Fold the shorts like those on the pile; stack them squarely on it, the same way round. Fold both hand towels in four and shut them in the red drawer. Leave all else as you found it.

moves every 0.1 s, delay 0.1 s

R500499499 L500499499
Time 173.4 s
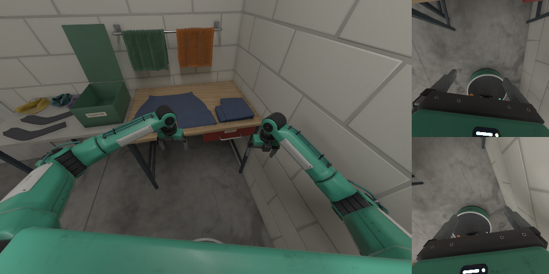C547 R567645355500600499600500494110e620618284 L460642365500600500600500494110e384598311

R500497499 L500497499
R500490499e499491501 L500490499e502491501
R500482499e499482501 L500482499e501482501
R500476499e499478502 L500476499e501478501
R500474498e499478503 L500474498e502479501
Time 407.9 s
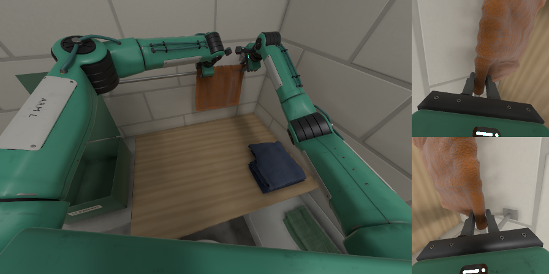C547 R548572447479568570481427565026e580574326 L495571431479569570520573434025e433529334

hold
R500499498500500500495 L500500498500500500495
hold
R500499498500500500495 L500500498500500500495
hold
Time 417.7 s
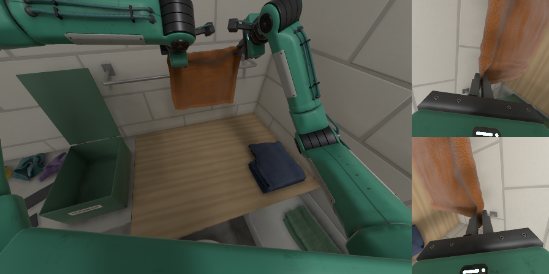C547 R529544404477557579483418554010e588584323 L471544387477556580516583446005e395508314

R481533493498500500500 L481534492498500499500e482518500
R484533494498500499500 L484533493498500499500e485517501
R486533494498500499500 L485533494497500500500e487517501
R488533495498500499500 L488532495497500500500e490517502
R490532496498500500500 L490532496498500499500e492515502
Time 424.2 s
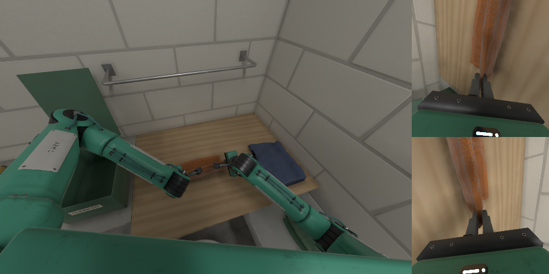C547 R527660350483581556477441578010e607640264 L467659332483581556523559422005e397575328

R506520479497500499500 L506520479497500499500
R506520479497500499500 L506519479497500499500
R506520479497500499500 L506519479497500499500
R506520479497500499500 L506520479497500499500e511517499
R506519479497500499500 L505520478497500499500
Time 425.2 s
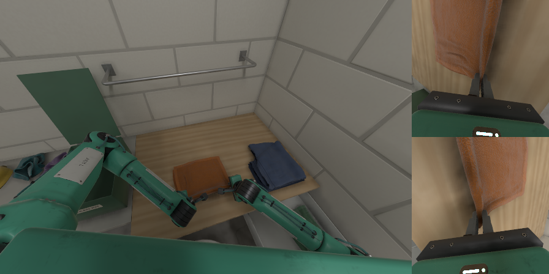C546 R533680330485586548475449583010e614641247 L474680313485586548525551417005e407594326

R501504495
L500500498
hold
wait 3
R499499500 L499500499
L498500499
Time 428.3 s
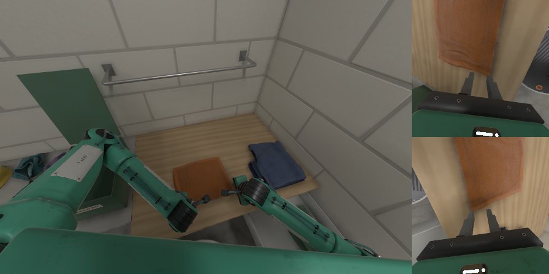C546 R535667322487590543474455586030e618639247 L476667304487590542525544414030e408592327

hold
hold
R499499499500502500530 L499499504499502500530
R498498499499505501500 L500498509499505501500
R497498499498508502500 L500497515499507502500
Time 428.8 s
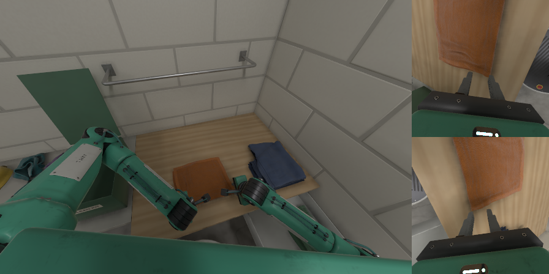C546 R535667321488590542476456587042e617639248 L476667306488590542523544413049e407590328

R496498499497511502500 L501498520498509503500
R495497499497513502500 L502498524497512504500
R494497499496514503500 L502497526497514505500
R493498498496514503500 L502497526497514505500e498475506
R493498498496515503500 L502498526497514504500e499475505
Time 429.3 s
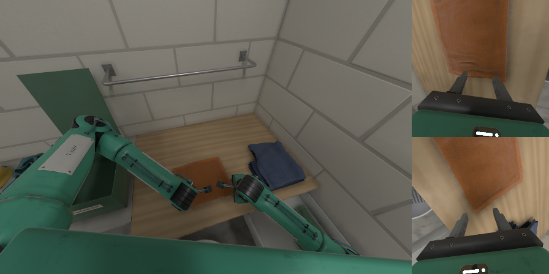C547 R533666321493592538499461592060e609644248 L477666318490591540500540409060e405580330

R492499498496515502500 L502498525497515504500
R492499498496515502500 L503498524497515505500
R492499499496515503500 L503499522497514505500
R491499499496515503500e473510499 L503499522497514504500
R490499498496515503500 L504498522497514504500
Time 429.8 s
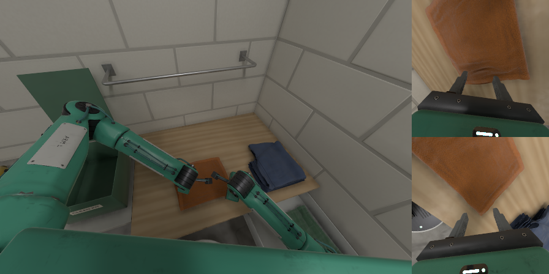C547 R528665321498595532528470591060e596649248 L479665332492593537471534410060e406568333

R490499498496514503500 L504498520497514504500e503492501
R490499498496514502500 L504499518498514505500e497501499
R490500498497515502500 L504500518498514505500e501497501
R489500498497515503500 L504500517497514504500e508491503
R490500498496515503500 L505500516497514504500e508491503
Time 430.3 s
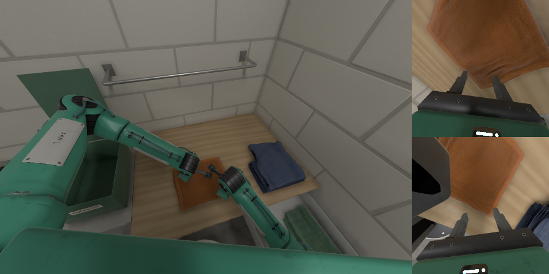C547 R523665320502597525554478581060e582653247 L481665344494594534445525420060e407563333

R489501498496515503500 L505501516497514505500e508493503
R487503498496515503500 L506502515497514505500e506500502
R486504497496514503500 L506503514497514504500e501507500
R486504497496514503500 L505504513497514504500e504504501
R486505498496515503500 L505505513497515505500e511501503
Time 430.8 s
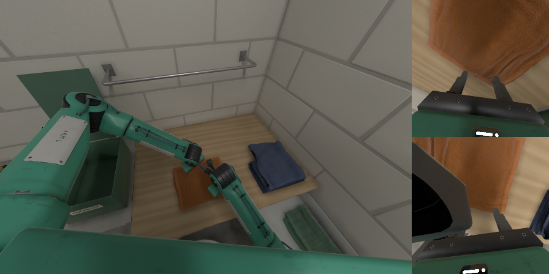C547 R515668319502599515578489561060e565655245 L484667353494596529422514439060e411562335

R486505498497515503500 L506505513498515505500e514498504
R485506498496515503500 L506506512498514504500e512501503
R484507498496514502500 L506506511497514505500e507509501
R485506498497513502500 L506506509497513504500e504513500
R487505498497511502500 L505506507498511503500e507509501
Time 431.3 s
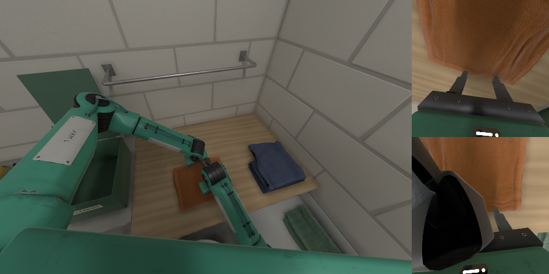C547 R506671319500600508593497538060e552655243 L487671360493596525407503462060e416564336

R490504498498509502500 L504504505499508503500e506505501
R494502498499506502500 L503502502499506502500e505502501
R497501498 L502501500
R500500499500501500500
hold
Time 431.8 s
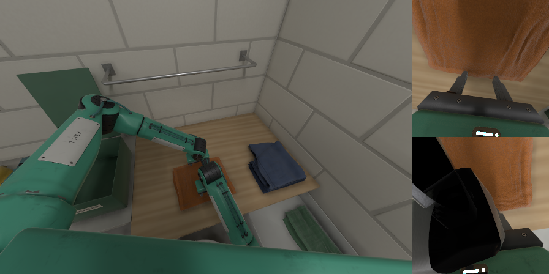C547 R503672318498600505596500529060e547654242 L488672362493597524404500471060e418565336

hold
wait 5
Re511500508
Re529500520
Re539499529
Re541496533
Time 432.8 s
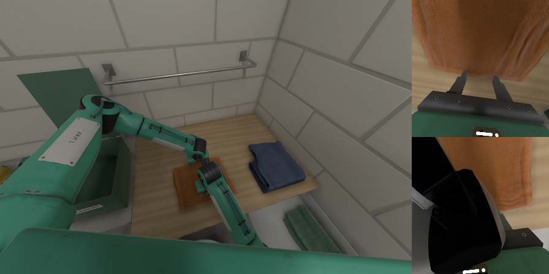C547 R503672318499600505596500528060e553655246 L489672362493597524404500471060e418565336

Re541492535
Re538489535
Re536486536
Re535482538
R500499500e532478538
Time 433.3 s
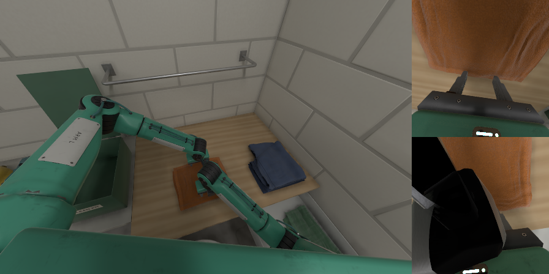C547 R503673318499600505596499528060e578648268 L488672362493597524404500471060e418565336

Re529475539
Re526473538
Re523470538 L500499499
R499498499e520466538
Re517464538
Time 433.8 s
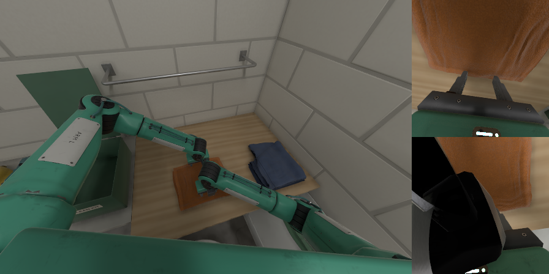C547 R503673318499600505596499528060e590636285 L488672362493597524404500471060e418565336

Re512468531
hold
R500499499
hold
R500499499
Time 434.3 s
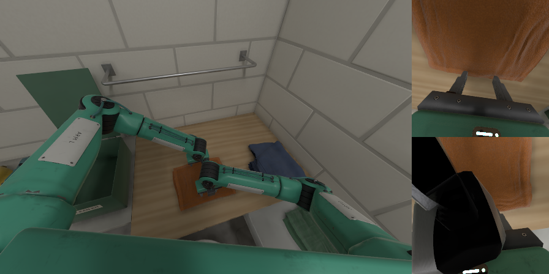C547 R503673318499600505596499528060e595624297 L488673362493597524404500471060e418565336

hold
R500501499 L500501500
R500503499 L500503499
R500506499 L500505499
R501508499 L501508500
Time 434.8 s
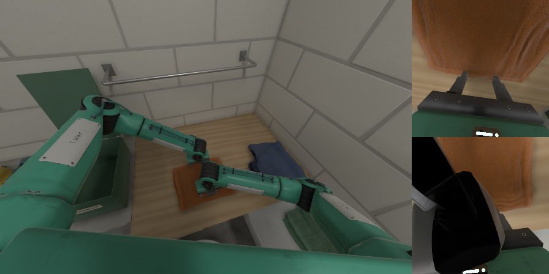C547 R503674318499600505596500528060e595624296 L488674362493597524404500471060e418566336

R501511499500499501500 L501511500
R501513500 L501513500
R501513500 L501513500
R501511499 L501511500
R500509499e500500500 L500509499
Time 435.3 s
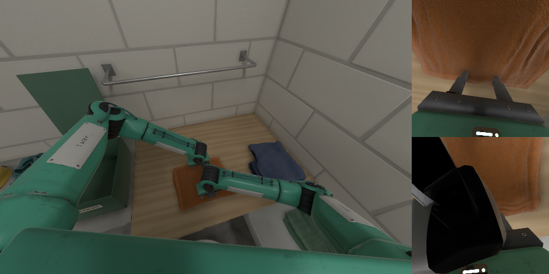C547 R503681318498600505596501529060e595626294 L489681362492597524404500471060e420570336

R500506499 L500506500
R500503499 L500503500
R500501499
hold
hold
hold
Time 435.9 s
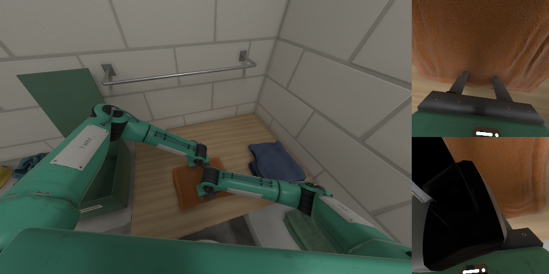C547 R503683318498600505596500529060e595626294 L489683363493597524404500471060e421573335

hold
R500500499 L500500499
R500501499 L500501499
R500502499 L500502500
R500502499 L500502500
R500502500 L500502500
R500502500
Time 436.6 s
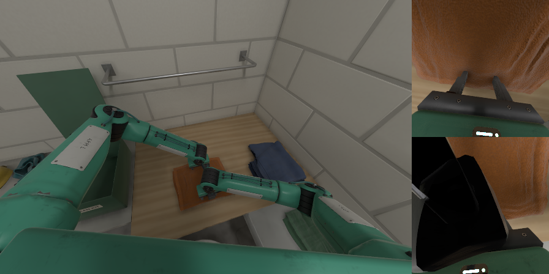C547 R503685318498600505596500529060e595627294 L489684363493597524404500471060e421574335

R500502499
R500502499 L500502500
R500502500
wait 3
R500502499
hold
hold
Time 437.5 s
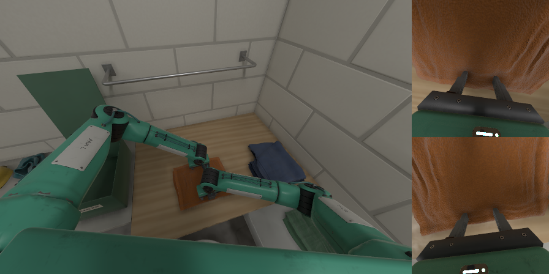C546 R503685319498600505596500529060e595627294 L489684363493597524404500471060e421574336

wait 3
L499502500
hold
hold
R500502500500500500490 L500502500501500501490
R500502500500500500490 L500502500501500501490
R501502499500500500490 L499502500500500500490
R501502499500500500490 L499502499500500500490
R500502499500500500490 L499502499500500500490
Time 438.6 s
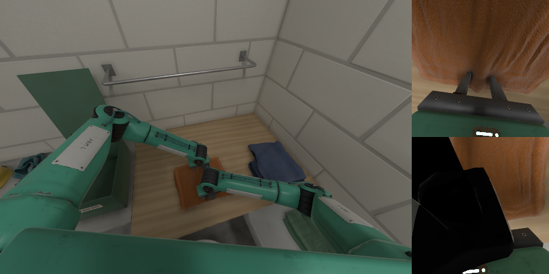C547 R503685319498600505596500529041e595627294 L489684363493597525404500471041e421574336

R500502499500500500490 L499502499500500500490
R500502499500500500490 L499502499500500500490
R500502499500500500490 L499502499500500500490
R500502499500500500490 L499502499500500501490
R501502499500500500490 L499502499500500501490
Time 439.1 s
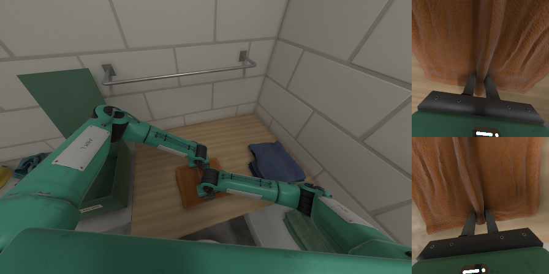C547 R503685319498600505596500529019e595627294 L489684363492597525404500471018e421574336

R501502499500500500490 L499503499500500500491
R500502499500500500492 L499502499500500500492
R500502499500500500494 L498502499500500500492
R500502499500500500495 L499503499500500500493
R500502499500500500495 L499502499500500500493
